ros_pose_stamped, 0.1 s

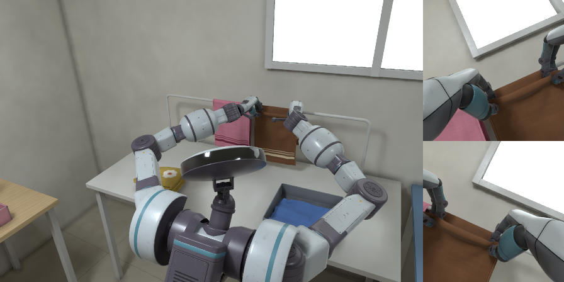R 1027 8 1157, 67 21 -71, 73 0 69, 0, tips 22 50 153, 30 68 154, 6 63 155. L 1026 196 1154, 67 -20 -71, -73 -1 -68, 0, tips 22 -51 152, 30 -70 154, 6 -67 154. Base. Camera -554 -367 1816, 79 43 -44, 46 -89 -4
right_pose: {position: {x: 1.0269, y: 0.0076, z: 1.1570}, orientation: {x: 0.627, y: 0.679, z: 0.330, w: 0.190}}
right_gripper: {position: 0.0000}
right_thumb: {thumb_x: 0.0217, thumb_y: 0.0499, thumb_z: 0.1527}
right_index: {index_x: 0.0301, index_y: 0.0680, index_z: 0.1540}
right_middle: {middle_x: 0.0062, middle_y: 0.0632, middle_z: 0.1549}
left_pose: {position: {x: 1.0258, y: 0.1962, z: 1.1542}, orientation: {x: -0.630, y: 0.678, z: -0.325, w: 0.193}}
left_gripper: {position: 0.0000}
left_thumb: {thumb_x: 0.0217, thumb_y: -0.0512, thumb_z: 0.1521}
left_index: {index_x: 0.0302, index_y: -0.0696, index_z: 0.1539}
left_middle: {middle_x: 0.0062, middle_y: -0.0674, middle_z: 0.1542}
base: {forward: 0.0000, left: 0.0000, turn_left: 0.000}

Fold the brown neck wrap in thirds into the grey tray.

right_pose: {position: {x: 1.0288, y: 0.0082, z: 1.1451}, orientation: {x: 0.614, y: 0.671, z: 0.354, w: 0.216}}
right_thumb: {thumb_x: 0.0225, thumb_y: 0.0592, thumb_z: 0.1497}
right_index: {index_x: 0.0298, index_y: 0.0629, index_z: 0.1521}
right_middle: {middle_x: 0.0059, middle_y: 0.0594, middle_z: 0.1528}
left_pose: {position: {x: 1.0283, y: 0.1971, z: 1.1410}, orientation: {x: -0.618, y: 0.670, z: -0.349, w: 0.218}}
left_thumb: {thumb_x: 0.0225, thumb_y: -0.0583, thumb_z: 0.1500}
left_index: {index_x: 0.0298, index_y: -0.0655, index_z: 0.1527}
left_middle: {middle_x: 0.0063, middle_y: -0.0655, middle_z: 0.1532}
base: {forward: -0.0001, left: -0.0002, turn_left: 0.000}
